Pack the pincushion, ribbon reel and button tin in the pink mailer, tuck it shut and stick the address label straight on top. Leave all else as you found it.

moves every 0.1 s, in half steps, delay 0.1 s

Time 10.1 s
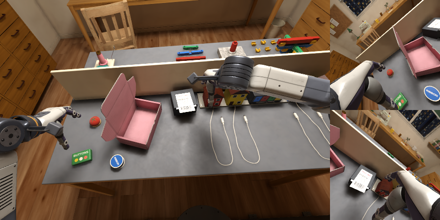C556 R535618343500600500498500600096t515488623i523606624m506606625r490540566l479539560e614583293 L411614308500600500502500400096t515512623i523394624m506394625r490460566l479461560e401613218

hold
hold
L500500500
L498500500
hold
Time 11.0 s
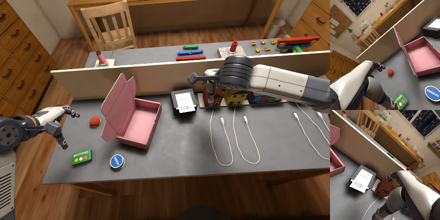C556 R535618343500600500498500600096t515488623i523606624m506606625r490540566l479539560e614583293 L410614308501600500502500400096t515512623i523394624m506394625r490460566l479461560e401614217

L491500496498498498500
L491500496499496496500
L489500495
L487500495501498496500
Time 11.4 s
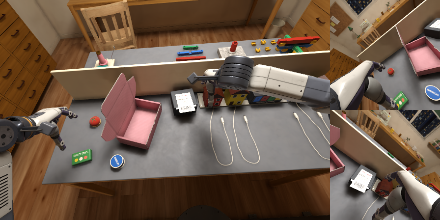C556 R535617343500600500498500600096t515488623i523606624m506606625r490540566l479539560e614583293 L408614307503600500504500400096t515512623i523394624m506394625r490460566l479461560e401614217

L489500495501498496500
Re500500500 L489502495501498494500e500514502
L491502496499498494500e499516506
L490502498499498494500
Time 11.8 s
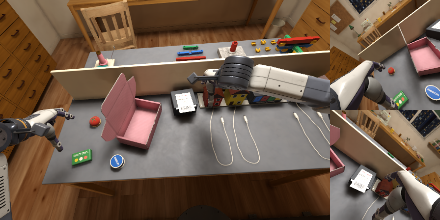C556 R535617343500600500498500600096t515488623i523606624m506606625r490540566l479539560e614583293 L406614306506600500506500400096t515512623i523394624m506394625r490460566l479461560e401616217

L490502498499498494500
Re500500498 L492502500499498494500e500514508
L494500501501500494500e501516515
L497498503501500494500e500512510
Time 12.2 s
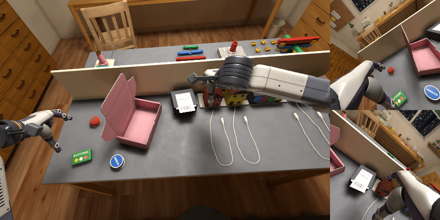C556 R535618343500600500498500600096t515488623i523606624m506606625r490540566l479539560e614583293 L404615305510599500507499400096t515512623i523394624m506394625r490460566l479461560e401619218

L497500505499500496500e500508510
L501498506499502496500e500508516
L502496509501502494500e502510521
L504494511501502494500e502508521
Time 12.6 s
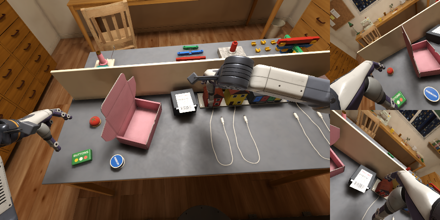C556 R535617343500600500498500600096t515488623i523606624m506606625r490540566l479539560e614583293 L404614307515599500506499400096t515512623i523394624m506394625r490460566l479461560e402621222

L506492512499502496500e501500523
L508488512498504498500e501496523
L510486512500504498500e503498525
L510484512500504498500e501492523
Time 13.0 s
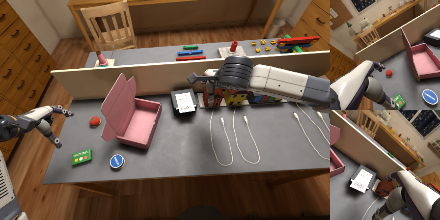C556 R535618343500600500498500600096t515488623i523606624m506606625r490540566l479539560e614583293 L405613309518598500504499400096t515512623i523394624m506394625r490460566l479461560e402621226

L511482515500504500500e501486523
L511478513500506500500e501484523
L511474513500506502500e503486525
Re500500500 L512472511e505482524
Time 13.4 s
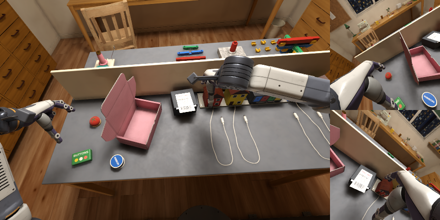C556 R535617343500600500498500600096t515488623i523606624m506606625r490540566l479539560e614583293 L408609311518598499501499400096t515512623i523394624m506394625r490460566l479461560e403619231

Re500502500 L512470509501504504500e504480519
L511468507e505478515
L511466507501502504500e507474516
L509466504501502506500e505474513
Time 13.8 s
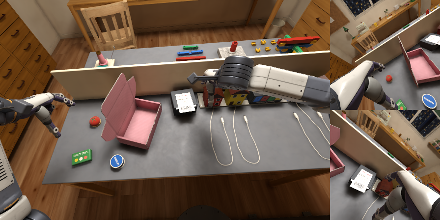C556 R535617343500600500498500600096t515488623i523606624m506606625r490540566l479539560e614583293 L410602314516599499498499400096t515512623i523394624m506394625r490460566l479461560e404614236

L508464500501502506500e505474513
L506462499501502506500e506472512
L504464499501500506500e505468507
L503464495501500506500e504470501
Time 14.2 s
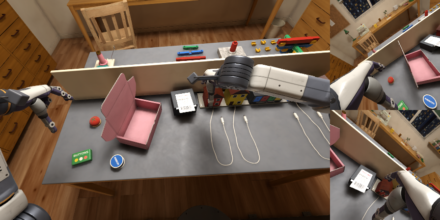C556 R535617343500600500498500600096t515488623i523606624m506606625r490540566l479539560e614583293 L412595314511599499497499400096t515512623i523394624m506394625r490460566l479461560e405609238

L504464493501498506500e504470501
L502466492501498506500e504472499
L502468492499498506500e505472503
L500470492499498504500e505472497
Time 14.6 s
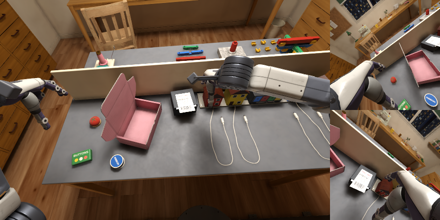C556 R535618343500600500498500600096t515488623i523606624m506606625r490540566l479539560e614583293 L412587312506600499498499400096t515512623i523394624m506394625r490460566l479461560e406602239

L500472490501498504500e503476495
L498474489501498504500e503480495
L498476489501498504500e504482501
L498478491501498504500e503484497
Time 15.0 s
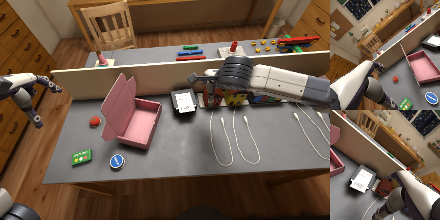C556 R535618343500600500498500600096t515488623i523606624m506606625r490540566l479539560e614583293 L412582310504600499499499400096t515512623i523394624m506394625r490460566l479461560e407598238

L498482491501498504500e502486492
L498486491
L497488493500498502500
L498492498500498502500
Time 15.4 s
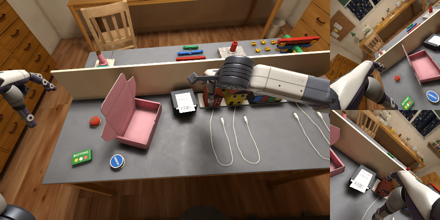C556 R535617343500600500498500600096t515488623i523606624m506606625r490540566l479539560e614583293 L411578309501600500500500400096t515512623i523394624m506394625r490460566l479461560e407595237

L500494498
hold
hold
hold
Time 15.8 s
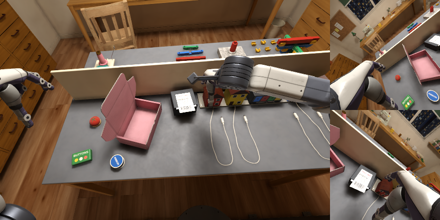C556 R535618343500600500498500600096t515488623i523606624m506606625r490540566l479539560e614583293 L411576308500600500501500400096t515512623i523394624m506394625r490460566l479461560e407594237

hold
L520516502504504499500t500489501i500515501m500512500
L540534505511510498500
L560552507513514497500t500486501i501512500m500512500
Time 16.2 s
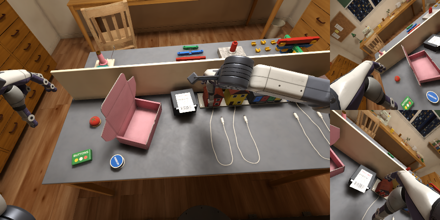C556 R535618343500600500498500600096t515488623i523606624m506606625r490540566l479539560e614583293 L414579308501600502499502400089t515506624i523404626m506401625r490460566l479461560e407595237

L574560508513516497500t500488500i501511500m500512500
L584566510511518498500t500488500i500512500m500512500
L588568511504518499500t500488500i500512500m500512500
L588572509493516503500t500489500i500511500m500512500e497510493
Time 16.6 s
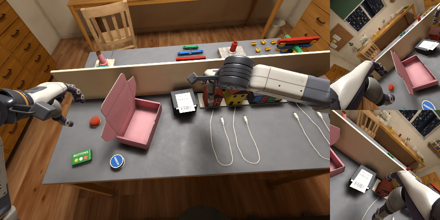C556 R535617343500600500498500600096t515488623i523606624m506606625r490540566l479539560e614583293 L432593311502599510486510402055t515489624i524421625m506417625r490460566l479461560e403606229

L586574509486514507500t500490500i500505500m500510500e502496509
L579580505484510509500t500498500i500504500m500505500
L569588503486506507500t500497500m500503500
L559596501491504504500i500503499m500502499l500500499
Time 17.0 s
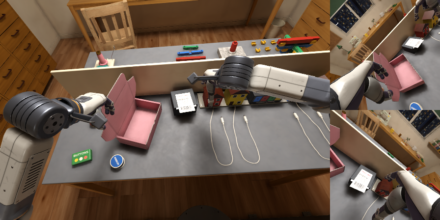C556 R535618343500600500498500600096t515488623i523606624m506606625r490540566l479539560e614583293 L446607311497600501479500402040t515482625i524427626m506426625r490460566l479461560e403605231

L551600499496504499500t501484497i499508498m500508498r500500498l500500498
L544602497498504498500t500494499i500503499m500503499r500500499l500500499
L540600497501504496500t500502500i500497501m501498501l500500501
L531592499503506497500r500500501
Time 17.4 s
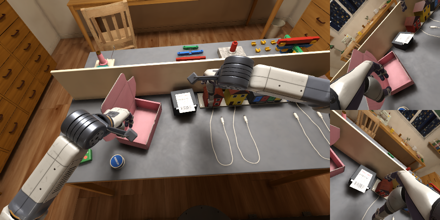C556 R535617343500600500498500600096t515488623i523606624m506606625r490540566l479539560e614583293 L457629311497600498476497403026t516472623i523432624m506432624r490460565l478461559e403609230

L521582498503508495500m500497501
L510564500
L502544498
L500524500
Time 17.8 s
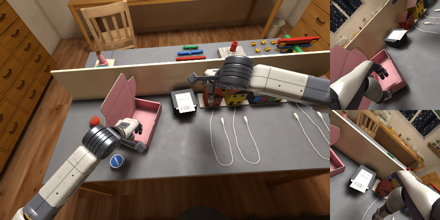C556 R535617343500600500498500600096t515488623i523606624m506606625r490540566l479539560e614583293 L461644311499600499472499404036t515479624i524428625m506428625r490460566l478461560e402613226

L500510500
L500502502502502500500
hold
L500500500500500500500
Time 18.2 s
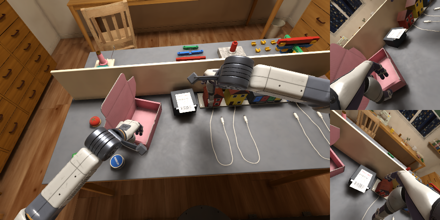C556 R535617343500600500498500600096t515488623i523606624m506606625r490540566l479539560e614583293 L461647311499600500471500404036t515479624i524428625m506428625r490460566l478461560e402614225

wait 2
L498516500
L498534500
L498544500
L498546502t500495500i500505500m500505500
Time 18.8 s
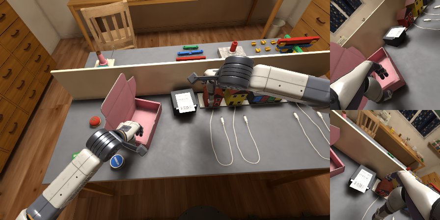C556 R535617343500600500498500600096t515488623i523606624m506606625r490540566l479539560e614583293 L461650311499600500471500404036t515479624i524428625m506428625r490460566l478461560e402615224

L500542502
L500534500i500506500m500505500
L500522500t500497500i500506500m500505500
Lt500497500i500506500m500505500
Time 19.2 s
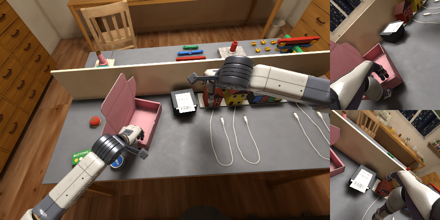C556 R535618343500600500498500600096t515488623i523606624m506606625r490540566l479539560e614583293 L460658311499600500472500404027t515474624i524433626m506432625r490460566l478461560e402616223

Lt500497500i500506500m500505500
Lt500496500i500506500m500505500
Lt500496500i500506500m500505500
Lt500496500i500506500m500505500
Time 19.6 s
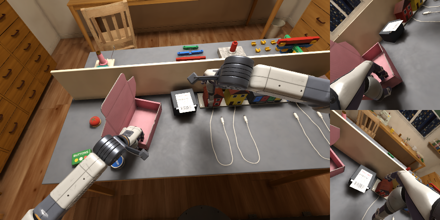C556 R535617343500600500498500600096t515488623i523606624m506606625r490540566l479539560e614583293 L460660311500600500472500404017t515471624i524440626m506439626r490460566l478461560e402616223

Lt500496500i500507499m500505499
Lt499496500i500506499m500505499
Lt499501500i500501499m500505500
Lm500502501
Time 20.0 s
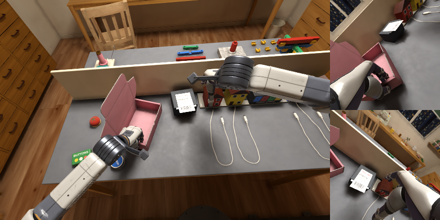C556 R535618343500600500498500600096t515488623i523606624m506606625r490540566l479539560e614583293 L460660311500600500472500404008t515468625i524446626m506445625r490460566l478461560e402616223

Lt501490497i498505498m500502498r500500499l501500499
Lt502480494i498509497m500505496r500500497l501500497
Lt503475491i497512496m499509494
Lr500500497l501500497
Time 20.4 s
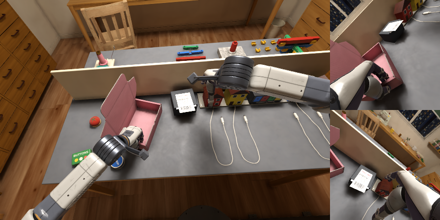C556 R535618343500600500498500600096t515488623i523606624m506606625r490540566l479539560e614583293 L461660311499600500472500404006t515467624i524447625m506446625r490460565l479461559e402616223

L498500500500502500500i497513495r500500497l501500497
L490500498500508500500
L480500496500516500500r500500497l500500498
L471500493500522500500r500499497l500500498
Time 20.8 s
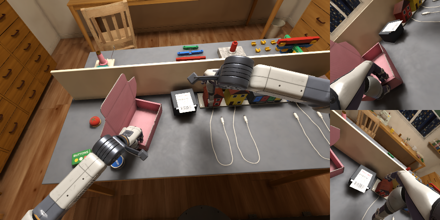C556 R535618343500600500498500600096t515488623i523606624m506606625r490540566l479539560e614583293 L460660311500600500469500405004t515466624i525447626m505446625r490460561l479461555e401616222

L464500494500528500500
L460500495500534500500r500499498l500499498
L460500497500538500500
L461500500500540500500
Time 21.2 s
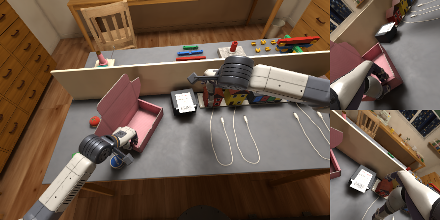C556 R535617343500600500498500600096t515488623i523606624m506606625r490540566l479539560e614583293 L453659310500600500451500413004t516466624i525447626m505446624r490459558l479460553e401617217

L460500503500540500500t502478492m500508496r500499499l500499499
L464500506500540500500
L468500507500540500500
L471500510500540502500r499499499l500499499
